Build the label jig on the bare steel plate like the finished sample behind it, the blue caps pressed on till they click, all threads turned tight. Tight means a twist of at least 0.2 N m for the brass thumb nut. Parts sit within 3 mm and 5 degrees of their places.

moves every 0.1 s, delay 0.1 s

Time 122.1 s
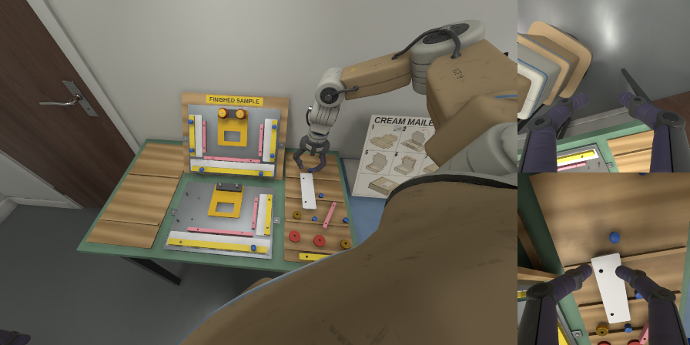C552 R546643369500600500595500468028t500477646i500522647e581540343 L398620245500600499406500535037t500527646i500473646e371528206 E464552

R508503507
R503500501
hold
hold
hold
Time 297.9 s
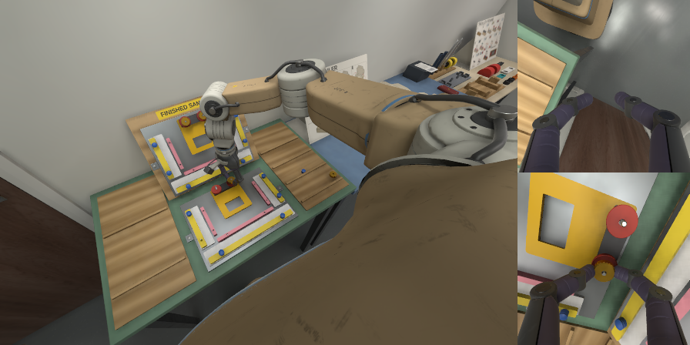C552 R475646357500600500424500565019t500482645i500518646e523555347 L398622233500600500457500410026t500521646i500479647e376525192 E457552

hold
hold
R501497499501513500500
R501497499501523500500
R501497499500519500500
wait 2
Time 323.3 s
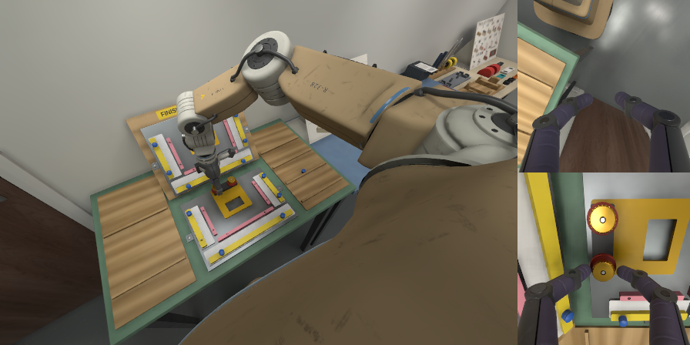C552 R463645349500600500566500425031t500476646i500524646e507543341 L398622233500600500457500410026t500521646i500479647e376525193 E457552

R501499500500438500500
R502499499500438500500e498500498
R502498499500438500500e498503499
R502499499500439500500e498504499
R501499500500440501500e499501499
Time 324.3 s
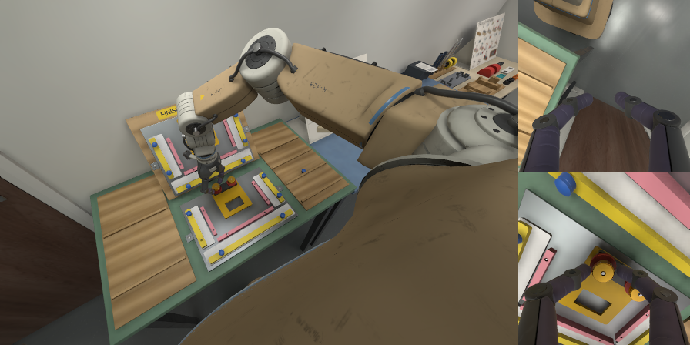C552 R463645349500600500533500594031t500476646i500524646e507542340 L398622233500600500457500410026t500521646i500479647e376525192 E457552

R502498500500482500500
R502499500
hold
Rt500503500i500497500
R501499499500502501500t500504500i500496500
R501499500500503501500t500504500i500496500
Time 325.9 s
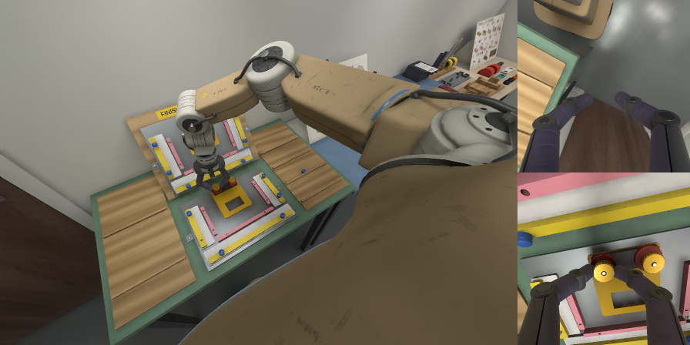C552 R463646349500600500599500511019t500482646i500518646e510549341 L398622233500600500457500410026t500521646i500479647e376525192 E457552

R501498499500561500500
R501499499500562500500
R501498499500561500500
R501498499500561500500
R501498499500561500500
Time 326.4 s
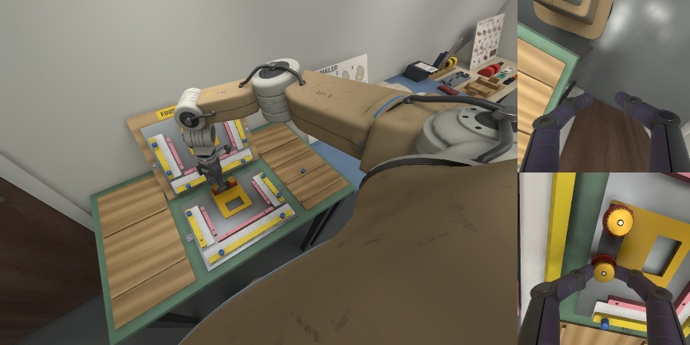C552 R463646349500600500564500423019t500482646i500518646e511554341 L398622233500600500457500410026t500521646i500479647e376525192 E457552

R501498499500561501500
R501498499500561501500e499502499
R502498499500561500500
R501498499500562500500e496498498
R501498499500561500500e497498498
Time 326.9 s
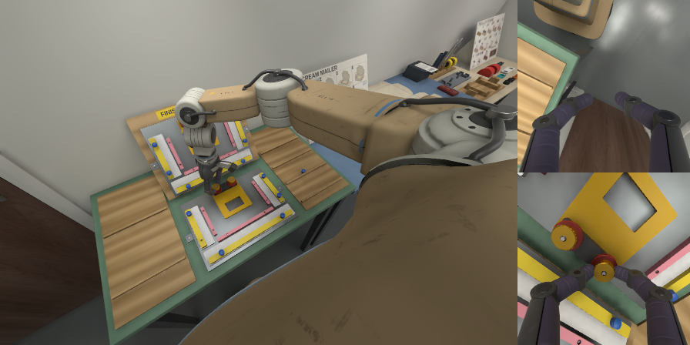C552 R463646349500600500452500412019t500482646i500518646e511557341 L398622233500600500457500410026t500521646i500479647e376525192 E457552

R501498500500562500500
R501498500500563501500e497499499
R501498499500561501500
R501498500500561501500e498499499
R502499500499561500500e497499498
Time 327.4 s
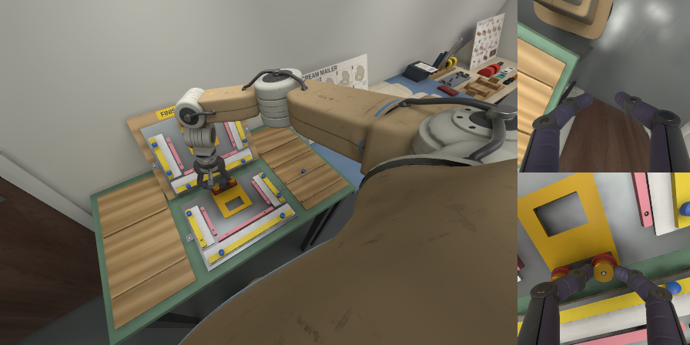C552 R463646349500600500400500502019t500482646i500518646e511557341 L398622233500600500457500410026t500521646i500479647e376525193 E457552

R501498500500563500500e497497498
R501498500500562500500
R501498500500561501500
R502498499500561501500
R502498499500560500500
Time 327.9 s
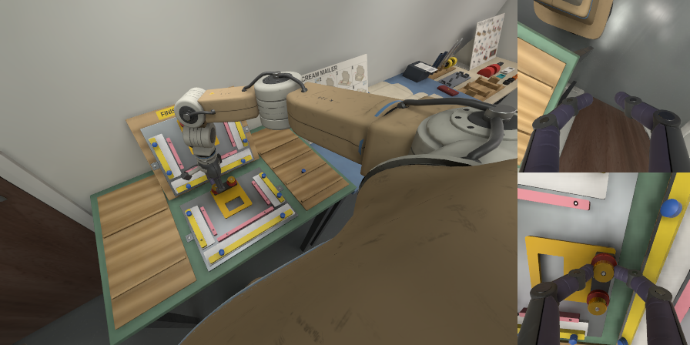C552 R463646349500600500446500584019t500482646i500517646e511558340 L398622233500600500457500410026t500521646i500479647e376525193 E457552

R502498500500542500500e497501498
hold
R502498499500504500500
hold
hold
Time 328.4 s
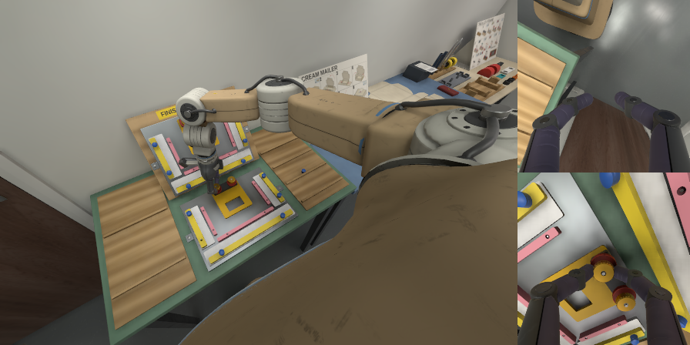C552 R463646349500600500503500600019t500482646i500517646e512560340 L398622233500600500457500410026t500521646i500479647e376525193 E457552

hold
hold
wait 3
R502498499500493500500t500510496i500486495
R502498499500484500500t500502499i500497499
R502498499500466500500t500498500i500502500
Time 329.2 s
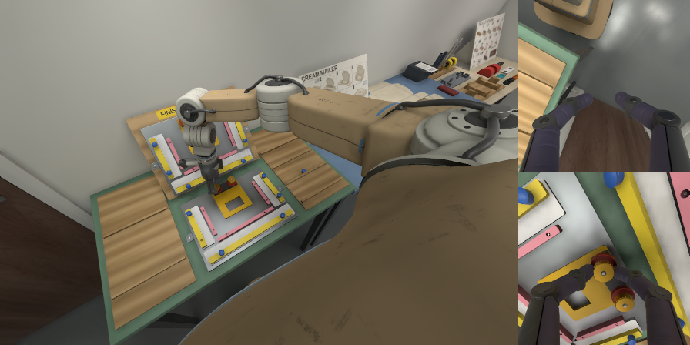C552 R463646349500600500497500600020t500482646i500518646e512559340 L398622233500600500457500410026t500521646i500479647e376525192 E457552

R502498499500449500500t500496500i500503500
R501498499500440501500t500496500i500503500
R501498499500438501500
R502498500500439500500
R502498500501438500500i500501500
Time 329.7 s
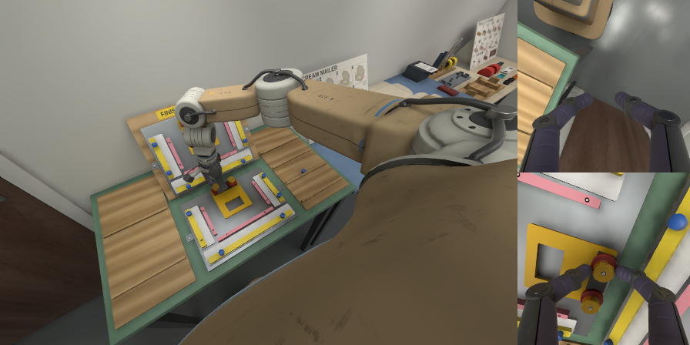C552 R463645349500600500418500557028t500477646i500522646e512557341 L398622233500600500457500410026t500521646i500479647e376525192 E457552

R501498499500439500500t500499500i500501500e495488499
R502499499500439500500i500502500
R502498500500439500500
R502499499500438500500i500501500
R502499499500438500500
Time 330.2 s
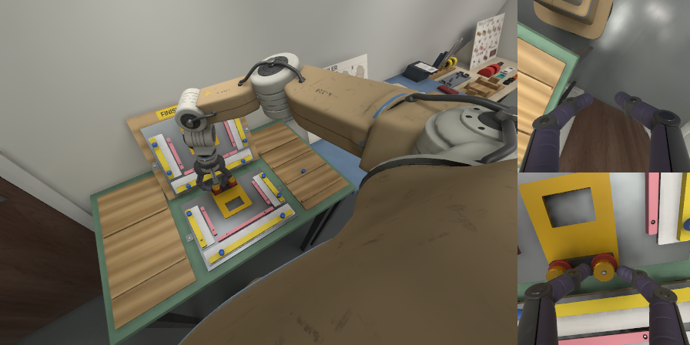C552 R463646349500600500417500444031t500476646i500524647e510550341 L398622233500600500457500410026t500521646i500479647e376525192 E457552

R501498499500440500500e493487497
R501498499501438500500
R502498499501438500500
R502499499500438500500
R501498500500440500500e495496497
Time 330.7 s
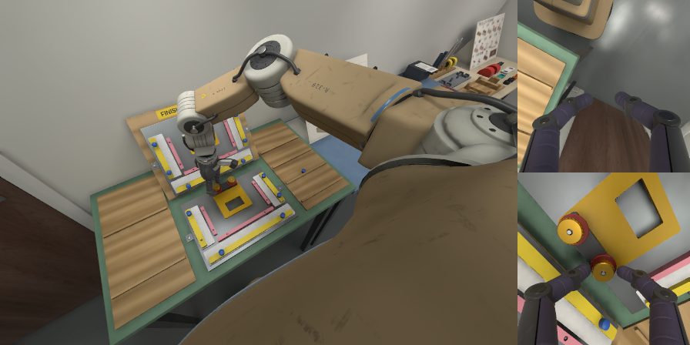C552 R463645349500600501500501400031t500476646i500524647e508545341 L398622233500600500457500410026t500521646i500479647e376525192 E457552

R501498500500439500500e496501498
R502499500500439500500
R502499499500437500500e498500498
R502498499501439500500e499502499
R502499499500439500500e500505499
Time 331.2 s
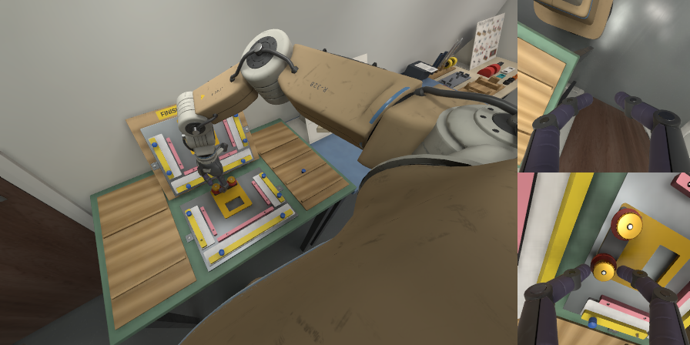C552 R463645349500600500593500464031t500476646i500524647e507543341 L398622233500600500457500410026t500521646i500479647e376525192 E457552

R502499500500439500500e499503499
R501499500500439500500e497502498
R501498500500439500500e497502498
R501498499500438500500e497501498
R502499499500438500500e500501498
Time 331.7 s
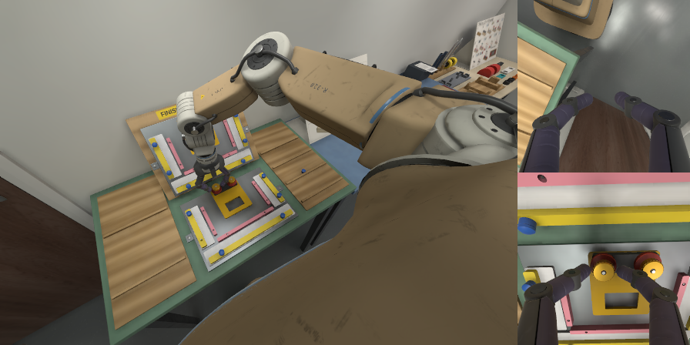C552 R463645349500600500575500566031t500476646i500524647e507543340 L398622233500600500457500410026t500521646i500479647e376525192 E457552

R502499499500439501500
R502499500500442500500
R501498500500464500500
R501498499500485500500
hold
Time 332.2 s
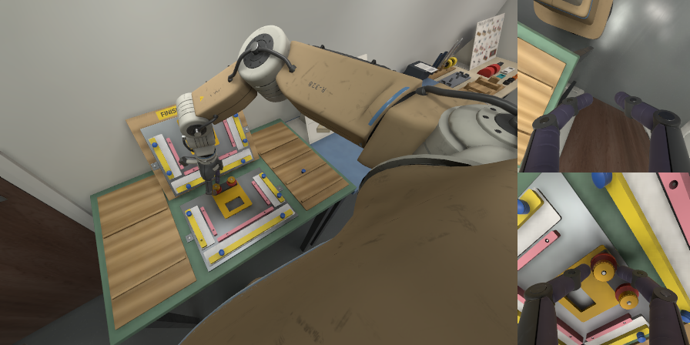C552 R463646349500600500508500600031t500476646i500524647e506541340 L398622233500600500457500410026t500521646i500479647e376525193 E457552

hold
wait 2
R501499500
R501500500
hold
hold
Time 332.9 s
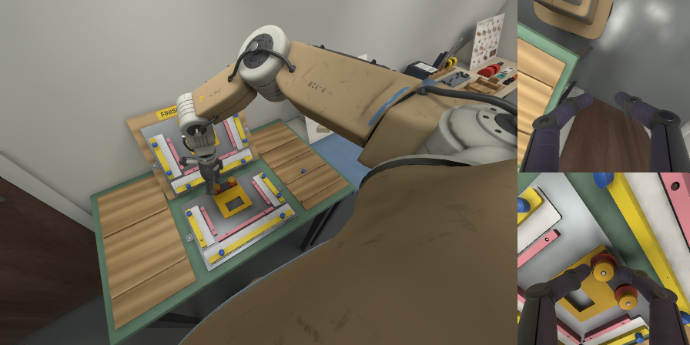C552 R463646349500600500509500600031t500476646i500524647e506541340 L398622233500600500457500410026t500521646i500479647e376525193 E457552

hold
R502498499500501500500t500504500i500495500
R502498499500503500500
R502498500500508501500t500504500i500495500
R502499500500514501500t500504500i500499500
R501499500500532500500t500502499i500495498
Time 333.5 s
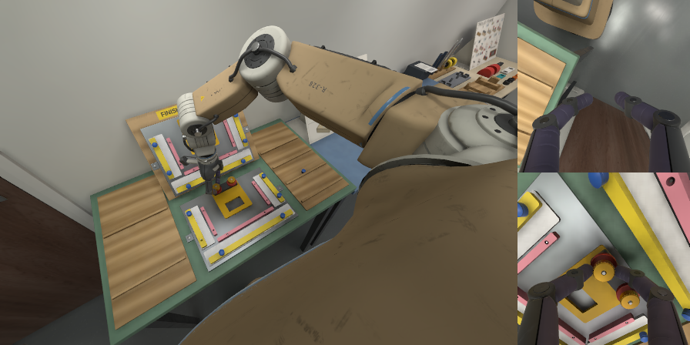C552 R463646349499600500516500599025t500479646i500520647e507541340 L398622233500600500457500410026t500521646i500479647e376525193 E457552

R501498499500550500500t500509497i500487495
R501499499500560500500t500514494i500478491
R502499499500561500500t500515494i500477490
R502498499500562500500
R502498499500562500500i500478491
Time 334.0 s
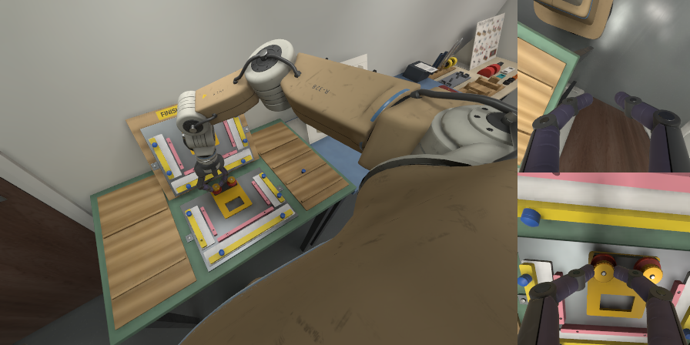C552 R463646349500600500588500547019t500482645i500518646e509546341 L398622233500600500457500410026t500521646i500479647e376525192 E457552

R501498499500561500500
R501499499500561500500t500515494
R501499499500562501500
R501498499500561501500
R501498499500561500500
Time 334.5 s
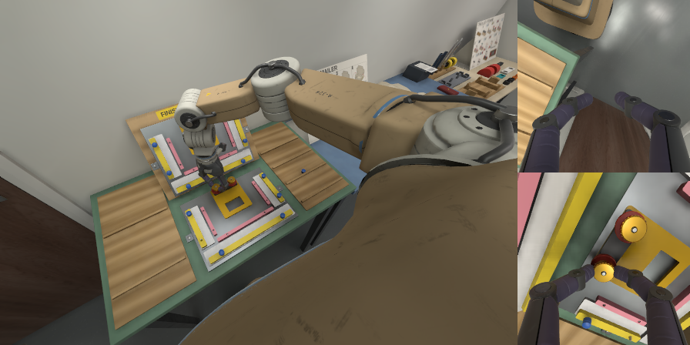C552 R463646349499600500576501435019t500482645i500518646e511554341 L398622233500600500457500410026t500521646i500479647e376525192 E457552

R501499499500562500500
R501499499500562500500
R501498499500562501500e499502499
R501498499500562501500
R501498499500562500500e497501497
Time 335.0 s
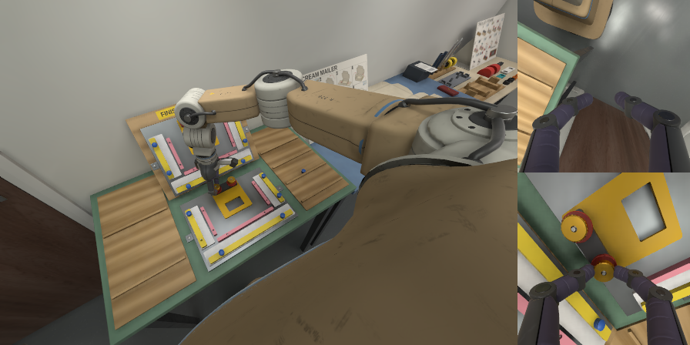C552 R463646349500600501488501401019t500482645i500518646e511557341 L398622233500600500457500410026t500521646i500479647e376525192 E457552

R501499499499562500500e496500497
R501498500500562500500e497497498
R501498500500563501500e498498500
R501499500500561501500
R502498500500561500500e498500498
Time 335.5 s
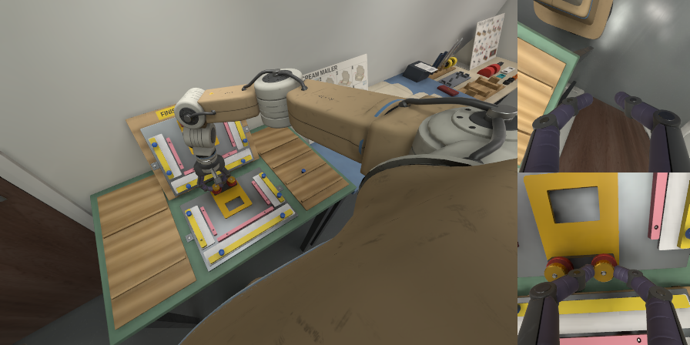C552 R463646349500600500406500467019t500482645i500517646e511557341 L398622233500600500457500410026t500521646i500479647e376525193 E457552

R502498500500561500500e497498498
R501499500500562500500
R502499500500562501500e498502499
R502498499500563501500
R502498500500558500500
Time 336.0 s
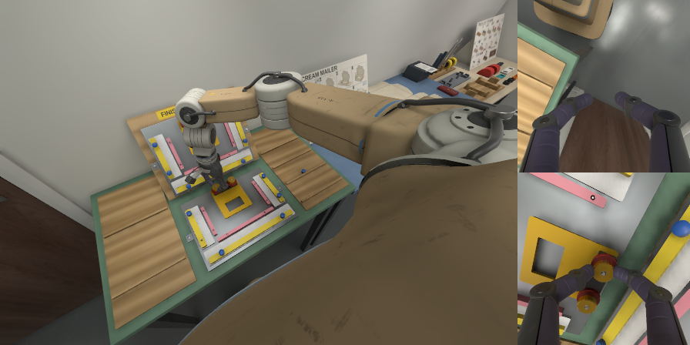C552 R463646349500600500435499576019t500482645i500517646e512558341 L398622233500600500457500410026t500521646i500479647e376525193 E457552

R502499500500538500500
hold
hold
hold
R502498499500493500500t500508497i500489496
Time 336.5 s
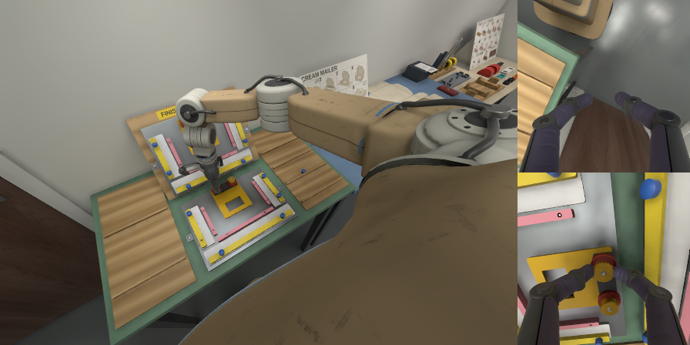C552 R463646349500600501463499593019t500482645i500517646e512559340 L398622233500600500457500410026t500521646i500479647e376525193 E457552

R502498499500484500500t500499500i500499500e497494500
R502498500500466500500t500498500i500502500
R502498500500450500500t500496500i500503500
R502499499500440500500
R502499499500439500500
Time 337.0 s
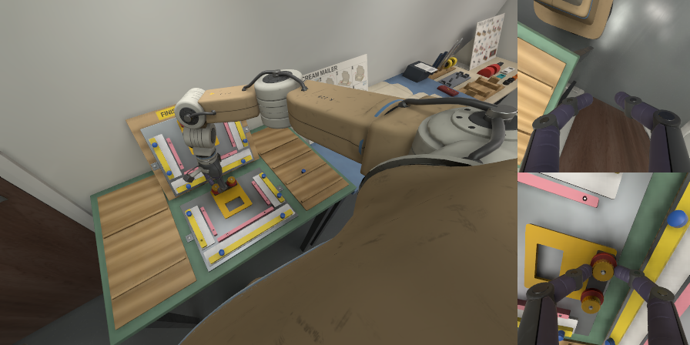C552 R463646349500600501420499560026t500478646i500520646e511557341 L398622233500600500457500410026t500521646i500479647e376525193 E457552

R501499499500439500500t500501500
R501498499500440500500t500500501i500502500e494488500
R502498499500440500500t500499500
R502498499500438500500
R502498499500438500500t500499500i500501500
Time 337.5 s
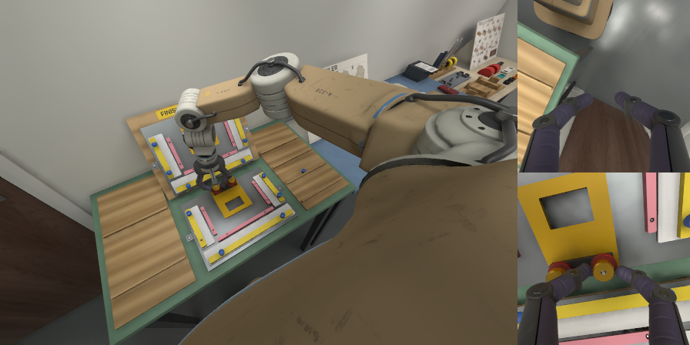C552 R463646349499600500415500447029t500477646i500523646e510550342 L398622233500600500457500410026t500521646i500479647e376525192 E457552

R501498499500440500500
R501498499501439500500i500501500
R502499499501440500500e492488497
R502499500500439500500
R502498500500439499500
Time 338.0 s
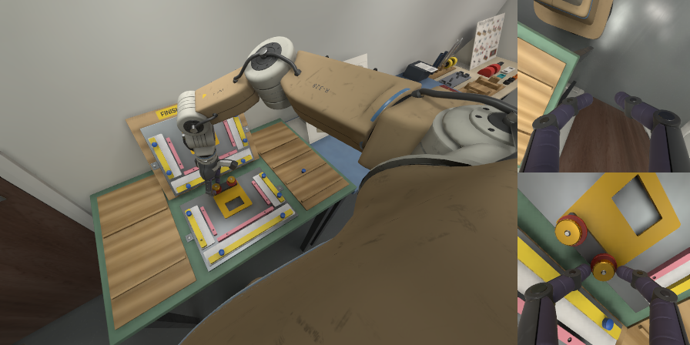C552 R463646349500600500506500400031t500476646i500524646e508544341 L398622233500600500457500410026t500521646i500479647e376525192 E457552

R501498499500439500500e496498497
R501498499500439500500e500503498
R502499499500439500500e500505499
R502499500501438500500e499501498
R502499500501439500500e499500498
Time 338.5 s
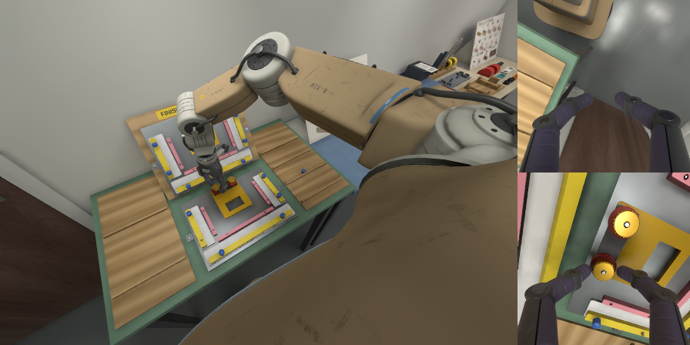C552 R463646349500600500586500449031t500476646i500524646e507544340 L398622233500600500457500410026t500521646i500479647e376525192 E457552

R501498500500444500500e498501498
R502498499500463500500
R502498499500484500500
hold
hold
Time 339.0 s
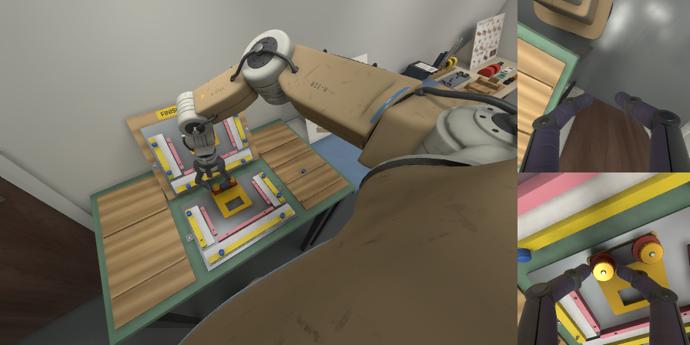C552 R463645349500600500599500513031t500476646i500524646e507543340 L398622233500600500457500410026t500521646i500479647e376525192 E457552

R501499500500502500500t500505500i500496500
hold
R501500499499502501500i500496500
R502499499500502501500t500499500i500496500
R502499499500505500500t500505498i500493498
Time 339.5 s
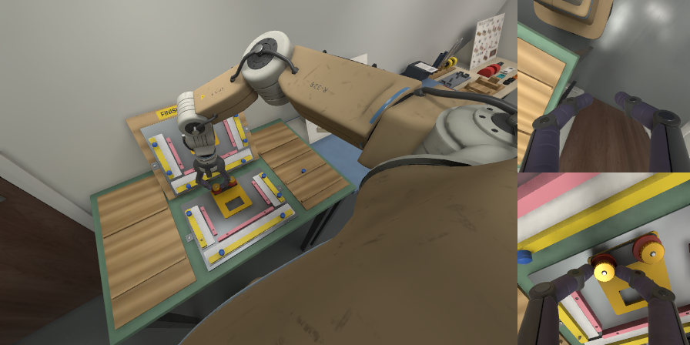C552 R463646349499600500599501510025t500480646i500521646e507543340 L398622233500600500457500410026t500521646i500479647e376525192 E457552

R502499500500511500500t500515494i500479491
R501499499500529500500t500525489i500467483
R501498499500548500500t500526488i500465481
R502498500500559500500t500525488i500465481
R502498499500560500500i500465481
